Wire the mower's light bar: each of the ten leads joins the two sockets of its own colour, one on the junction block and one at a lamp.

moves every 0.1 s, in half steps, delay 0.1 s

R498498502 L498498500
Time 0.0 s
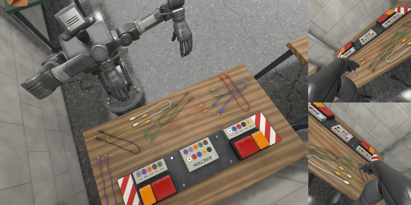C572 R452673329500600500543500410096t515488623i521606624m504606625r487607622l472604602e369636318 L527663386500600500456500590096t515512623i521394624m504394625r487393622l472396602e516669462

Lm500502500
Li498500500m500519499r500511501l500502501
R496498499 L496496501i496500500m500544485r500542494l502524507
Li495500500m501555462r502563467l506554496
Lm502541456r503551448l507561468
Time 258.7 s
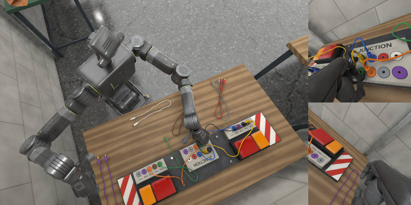C572 R423687216500600500545500411015t517526607i517568608m506543574r490540566l478539559e346678256 L557730264495600493417500556000t518462606i520450607m507455563r490458557l478459551e532693360

L469498508
L477498507
hold
Lr499499500
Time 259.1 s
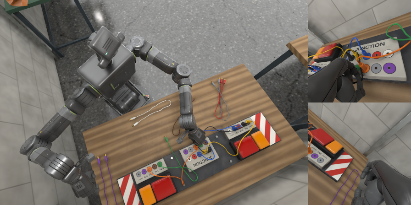C572 R423687216500600500545500411015t517526607i517568608m506543574r490540566l478539559e346678256 L552730264495600493417500556000t518461606i520449607m507455563r490458556l478459551e533693361

L497498506
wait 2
Lt501492495
Lt500497497i500502497m500501503r500501502l500501501
Lt499506500i498491500m500501506r500501504l501502505
Lt499513502i498484501m499501509r500502505l501503506
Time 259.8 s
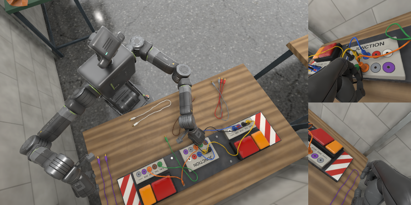C572 R423687216500600500545500411015t517526607i517568608m506543574r490540566l478539559e346678256 L552730265495600493417500556000t518462605i519446607m507456566r490458558l478460552e533693362

Lt500514503i498484501m499501507l501501507
Lt500509502i499488500m500500505r500500502l500500504
Lt500502499i499496500m500500503r500500502l500499503
Li500501500r500500502
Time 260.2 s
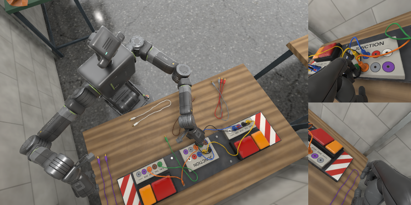C572 R423687216500600500545500411015t517526607i517568608m506543574r490540566l478539559e346678256 L552730265495600493417500556016t517475608i517430608m506456573r490459562l479461559e533693362

Lr500500502
Lr500500502
hold
L502496502
L506492501r500501501
L508488501
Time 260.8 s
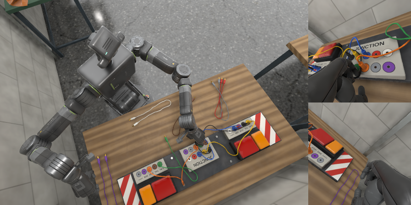C572 R423687216500600500545500411015t517526607i517568608m506543574r490540566l478539559e346678255 L552730265495600493417500556015t517474606i517432608m506456574r490459565l478461560e533693361

L510482501
L510474501
L510466501
L508454503
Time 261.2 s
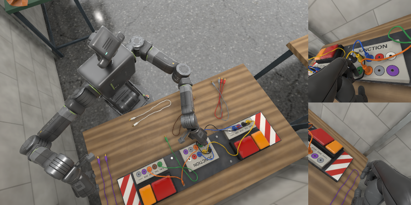C572 R423687216500600500545500411015t517526607i517568608m506543574r490540566l478539559e346678255 L554726264495600493417500556014t517474606i517432608m506456574r490460566l478461560e533691361

L506450503
L502466502
hold
hold
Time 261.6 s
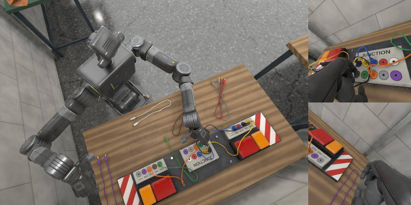C572 R423687216500600500545500411015t517526607i517568608m506543574r490540566l478539559e346678255 L555719264495600493417500556014t517474606i517432608m506456574r490460566l478461560e533687360

hold
hold
L500456502
L501416504
L499392504
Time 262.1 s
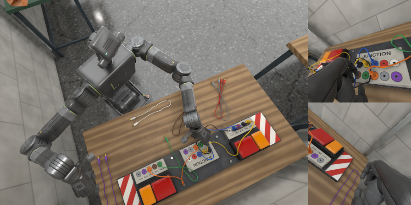C572 R423687216500600500545500411015t517526607i517568608m506543574r490540566l478539559e346678255 L555711264495600493417500556014t517474606i517432608m506456574r490460566l478461560e532683359

L499404504e484440484
L498436502
L500474502
hold
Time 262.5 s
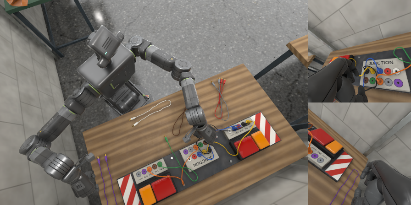C572 R423687216500600500545500411015t517526607i517568608m506543574r490540566l478539559e346678256 L555698264495600493417500556014t517474606i517432608m506456574r490460566l478461560e530675357

hold
hold
B501501496
B503505485
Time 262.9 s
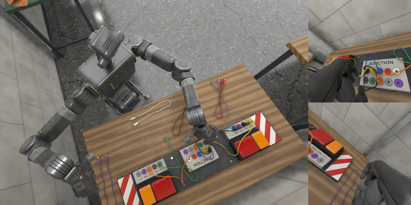C572 R422687216500600500545500411015t517526607i517568608m506543574r490540566l478539559e346678256 L555698264495600493417500556014t517474606i517432608m506456574r490460566l478461560e530675357

B506511470
B509517455
B511522443
B513525433
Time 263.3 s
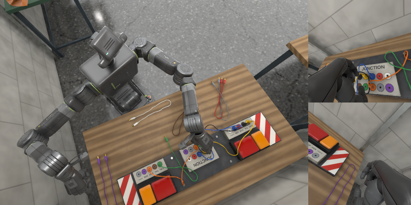C572 R410687219500600500534500406015t517526607i517568608m506543574r490540566l478539559e339678268 L548698251494600494425500566014t517474606i517432608m506456574r490460566l478461560e535675346

L499498504 B514526429
B515526427
B515525430
B513522438
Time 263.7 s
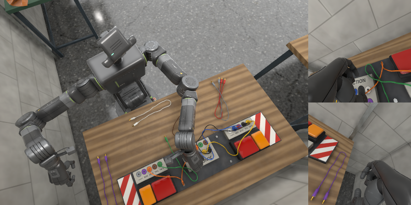C572 R392687227500600500516500401015t517526607i517568608m506543574r490540566l478539559e332678285 L533698233493600495438500579014t517474606i517432608m506456574r490460566l478461560e537675331

B510519448
B507514462
B504508477
hold
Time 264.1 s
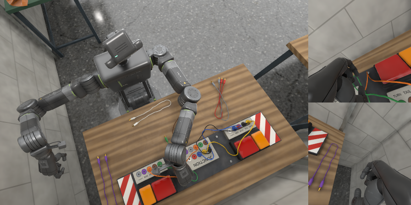C572 R380687235500600500502500400015t517526607i517568608m506543574r490540566l478539559e328678303 L520698221493600496450500587014t517474606i517432608m506456574r490460566l478461560e538675316

hold
hold
hold
hold
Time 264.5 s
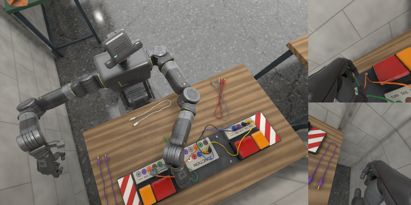C572 R379687235500600500501500400015t517526607i517568608m506543574r490540566l478539559e328678305 L519698221493600496450500587014t517474606i517432608m506456574r490460566l478461560e538675315

L500496512498514502500
L499494522497530506500
L500496528497538508500
L498498528497540508500
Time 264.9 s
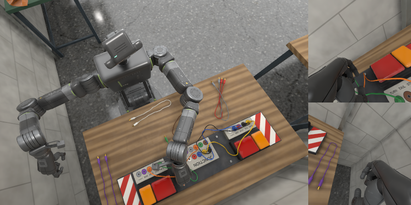C572 R379687235500600500501500400015t517526607i517568608m506543574r490540566l478539559e328678305 L519697223490599496462500593014t517474606i517432608m506456574r490460566l478461560e542676317

L496500530499540508500
L496500532499538508500
L498500534499538508500
L498502534499538508500
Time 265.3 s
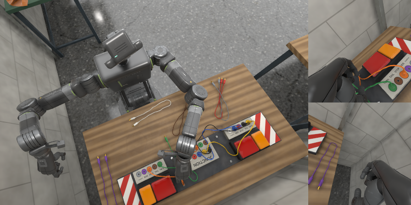C572 R379687235500600500501500400015t517526607i517568608m506543574r490540566l478539559e328678305 L518698230483599499493500600014t517474606i517432608m506456574r490460566l478461560e551682322

L498504534501538508500
L496506534501540506500
L498506534501540506500
L495508536501538508500
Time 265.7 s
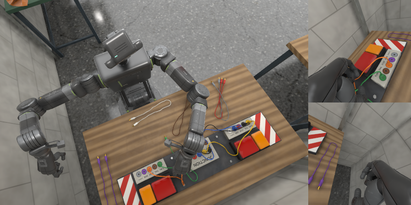C572 R379687235500600500501500400015t517526607i517568608m506543574r490540566l478539559e328678305 L517699237479598504521500598014t517474606i517432608m506456574r490460566l478461560e554687325

L497510536503538508500e509512509
L497512538503540506500
L495512536503538506500
L493516535503538506500
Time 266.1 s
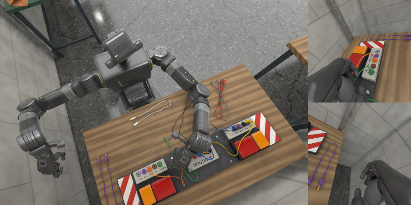C572 R379687236500600500501500400015t517526607i517568608m506543574r490540566l478539559e328678305 L515702244477596512547500588014t517474606i517432608m506456574r490460566l478461560e556689327

L495518536505538507500
L495518538505538507500
L493522537505538505500
L493526537505540505500
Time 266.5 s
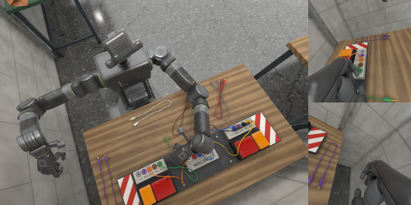C572 R379687235500600500501500400015t517526607i517568608m506543574r490540566l478539559e328678305 L514705251477595520567501574014t517474606i517432608m506456574r490460566l478461560e555692326

L493530537505540505500
L495536538505538505500
L493546537508538503500
L493554535508536503500
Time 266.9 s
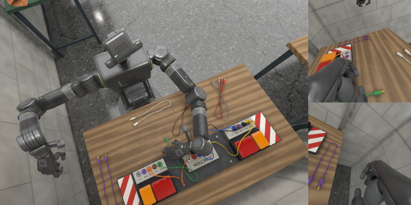C572 R379687236500600500501500400015t517526607i517568608m506543574r490540566l478539559e328678305 L513714259482593531587500550014t517474606i517432608m506456574r490460566l478461560e552697325

L493570535506528503500
L496582532502516502500
L499586524500508500500e507544521
L500572514500502500500e506532515
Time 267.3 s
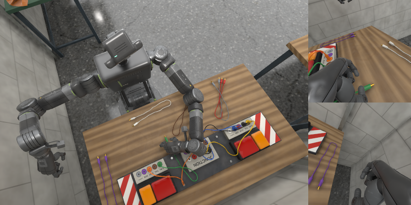C572 R379687235500600500501500400015t517526607i517568608m506543574r490540566l478539559e328678305 L512731265485592536593500537014t517474606i517432608m506456574r490460566l478461560e552706328

L499542506
hold
hold
hold
hold
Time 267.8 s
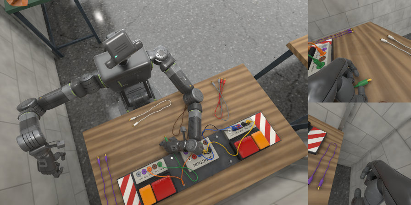C572 R379687235500600500501500400015t517526607i517568608m506543574r490540566l478539559e328678305 L511736266485592536593500537014t517474606i517432608m506456574r490460566l478461560e552709329

L502512502500492500500
L502526502500486500500
L501532504500488500500
L502524502
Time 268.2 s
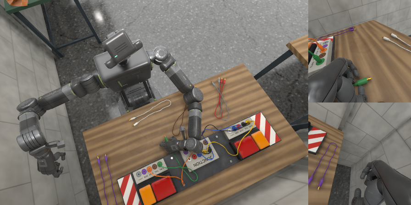C572 R379687235500600500501500400015t517526607i517568608m506543574r490540566l478539559e328678305 L511740266483592535591500542014t517474606i517432608m506456574r490460566l478461560e553711330

L500518502
L500510502
L500504502
hold
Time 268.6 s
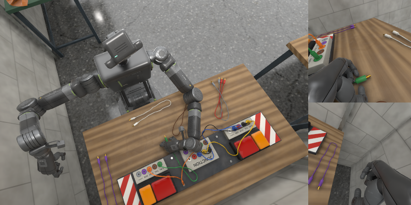C572 R379687236500600500501500400015t517526607i517568608m506543574r490540566l478539559e328678305 L511743266483592535590500543014t517474606i517432608m506456574r490460566l479461560e553713331

hold
Lt500495500i500505500
hold
Li501505500
Li501505500
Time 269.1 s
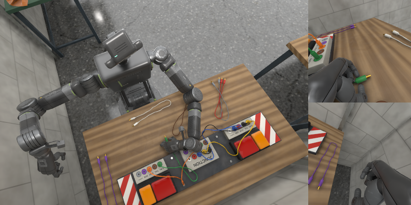C572 R379687236500600500501500400015t517526607i517568608m506543574r490540566l478539559e328678305 L511743266483592535590500543008t518470606i518436608m506456574r490460566l479461560e553713331

Li501505500
Lt499498500i500505500
Lt500497500i500505500
Lt500496500i500505500
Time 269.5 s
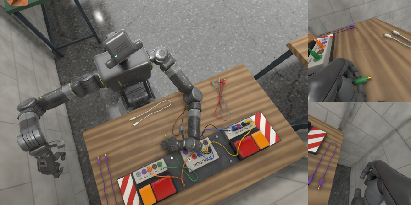C572 R379687236500600500501500400015t517526607i517568608m506543574r490540566l478539559e328678305 L511743266483592535590500543004t518468606i518441608m506456574r490460566l479461560e553713331

Lt500496499i501505498
L501502504t501484492i503515491m500500497r500500498l500500498
Lt504474483i506524482r500500497l501500497
Lt504472480i506525479m500500497
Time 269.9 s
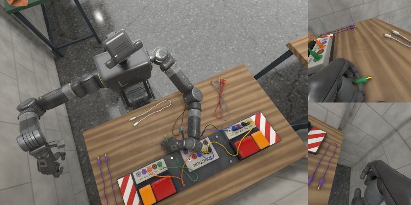C572 R379687236500600500501500400015t517526607i517568608m506543574r490540566l478539559e328678305 L511743266483592535590500543001t518466606i519443607m506456572r490460564l479461558e553713332

Li506525480m500500497r500500497l501499497
Lm500500497r500500497
Lt504473481m500500497l500500498
Li506526480m500500497r500500497l500500498
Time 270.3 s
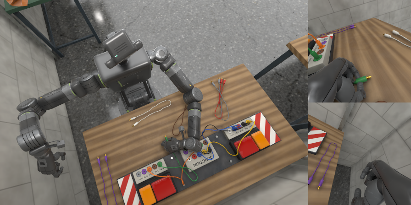C572 R379687236500600500501500400015t517526607i517568608m506543574r490540566l478539559e328678305 L511743266483592535590500543000t518465606i519443607m506456568r490460561l479460555e553713332

hold
Lt504473480m500500497r500499497l500499498
L500494502
L500486502m500499497r500499498l500499498
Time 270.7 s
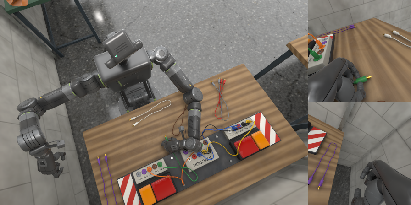C572 R379687235500600500501500400015t517526607i517568608m506543574r490540566l478539559e328678305 L511743266483592535590500543000t518464606i519443607m506456565r490459558l478459553e553713332

L502468502t504474482i506526481r500499498l500499498
L504452503t503478485i505523484m500499498
L506436503t502482489i504519488m500499497r500499498l500499498
L510428501498500500500t501486492i503516491
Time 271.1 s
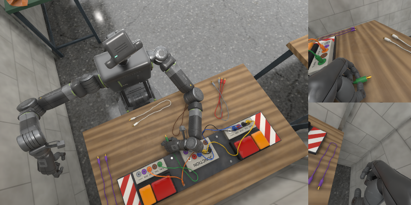C572 R379687235500600500501500400015t517526607i517568608m506543574r490540566l478539559e328678305 L512736266483592535590500543000t518465606i519443608m506455563r490458556l478458551e554711331

L518414500491494495500t501487493i503515492m500499499r499499499
L526406501483488492500i503515491m500500501r499498500
L532408502474484486500e539456523
L534422502470484484500
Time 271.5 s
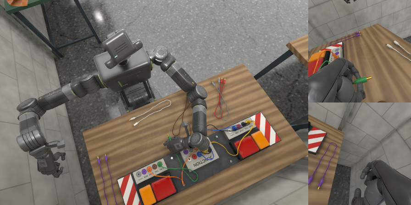C572 R379687235500600500501500400015t517526607i517568608m506543574r490540566l478539559e328678305 L516719265485595526588500548001t517465606i518443609m506454561r490457555l478457550e557704331

L536434501470482482500
L536444499470480482500
L538452499470480480500m500500501r500500501l501501501
L538462501473482478500
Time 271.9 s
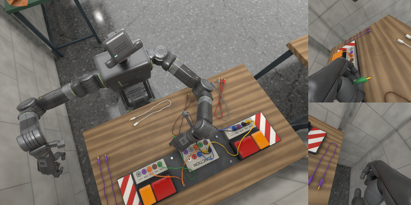C572 R379687236500600500501500400015t517526607i517568608m506543574r490540566l478539559e328678305 L523706264497600504580500560001t517465606i518443609m506455562r489456555l478458550e565697337

L538466501473482478500
L536472499473482476500
L536478499475482476500
L539482497475482475500
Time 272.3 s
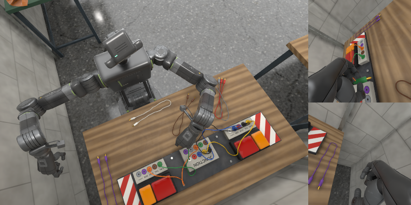C572 R379687236500600500501500400015t517526607i517568608m506543574r490540566l478539559e328678305 L533700262517597483571500571001t517465606i518443609m506455563r490456556l478458551e571693345

L539486497475480475500
L539488497475480475500
L538492499477482473500
L537496497480482471500
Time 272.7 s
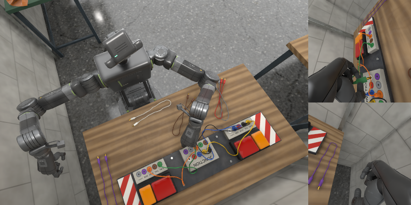C572 R379687236500600500501500400015t517526607i517568608m506543574r490540566l478539559e328678305 L541697261537588471560500580001t517465606i518443609m506455563r490456556l478458551e574693350

L537500497480482471500
L537502495480482471500
L537508497482480469500
L537512497482480469500
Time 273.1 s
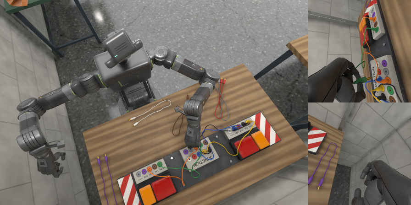C572 R379687236500600500501500400015t517526607i517568608m506543574r490540566l478539559e328678305 L549697260556576467551500586001t517465606i518443609m506455563r490456556l478458551e575693352

L535516495484482470500
L537520495484482468500
L535526495484480466500
L535534495486480466500
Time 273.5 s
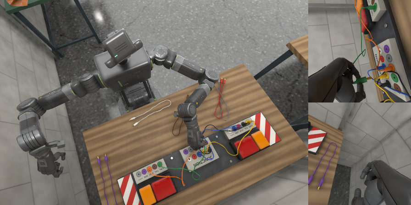C572 R379687236500600500501500400015t517526607i517568608m506543574r490540566l478539559e328678305 L557700258576557468538500592001t517465606i518443609m506455563r490456556l478458551e575696354

L533542494488482468500t503484492i504516490
L531552494490486472500t503486493i503515491e494526501
L523558497494490483500
L516554500
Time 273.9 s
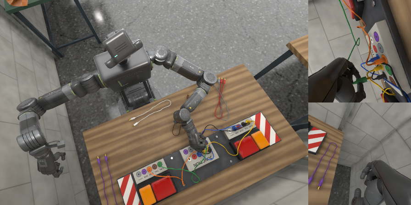C572 R379687235500600500501500400015t517526607i517568608m506543574r490540566l478539559e328678305 L564711257590537475527500596001t518466606i519443609m506455563r490456556l478458551e574703354

L508536501500500498500
L504512503
hold
hold
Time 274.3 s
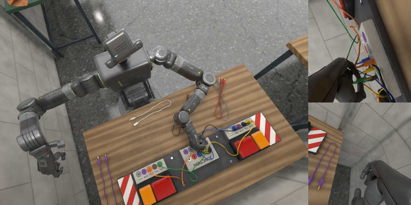C572 R379687236500600500501500400015t517526607i517568608m506543574r490540566l478539559e328678305 L565716257590536475527500596001t518466606i519443609m506455563r490456556l478458551e574705355

hold
hold
hold
L502504502496500503500
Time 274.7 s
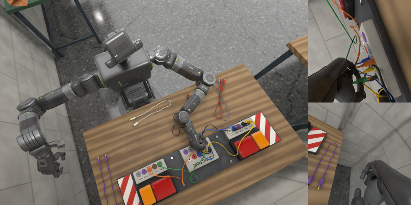C572 R379687235500600500501500400015t517526607i517568608m506543574r490540566l478539559e328678305 L565716257590536475527500596001t518466606i519443609m506455563r490456556l478458551e574705355

L500512502491500507500
L500518502489500509500
L500518502489500509500
L502512502
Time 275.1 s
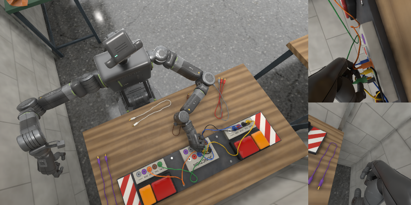C572 R379687236500600500501500400015t517526607i517568608m506543574r490540566l478539559e328678305 L565719257588538473526507596001t518466606i519443609m506455563r490456556l478458551e574707356

L502508502
Lt502482490i503517488
L502502502t502480488i504520486
Lt503477486i505522484
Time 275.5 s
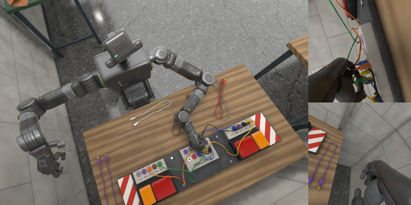C572 R379687235500600500501500400015t517526607i517568608m506543574r490540566l478539559e328678305 L565720256588539472526509596001t518465606i519443608m506455563r490456556l478458551e573709357

Lt504475483i506524481
L501500504500500500500t504472481i506526479
Lt505472479i507527477
L501504504i507527478
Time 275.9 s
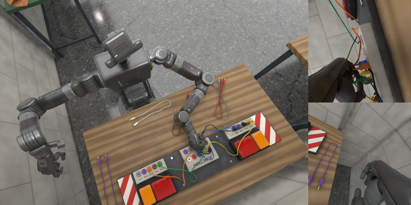C572 R379687235500600500501500400015t517526607i517568608m506543574r490540566l478539559e328678305 L565720256588539472526509596001t517465606i518443608m506455563r490456556l478458551e573709357

L501508504
L501512504
L502512502
hold
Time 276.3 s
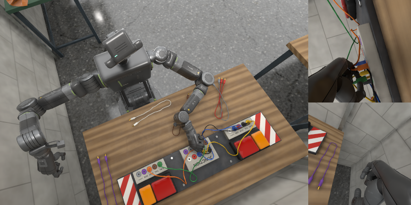C572 R379687236500600500501500400015t517526607i517568608m506543574r490540566l478539559e328678305 L565722257588539472526510596000t518464606i518443608m506455563r490456556l478458551e573710358

hold
hold
L504500503
L503492504
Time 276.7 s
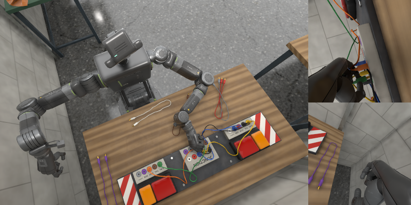C572 R379687236500600500501500400015t517526607i517568608m506543574r490540566l478539559e328678305 L565722257588539472526510596000t518464606i518442608m506455563r490456556l478458551e573710358

L505492505
L505496507
L505502507
L503506506
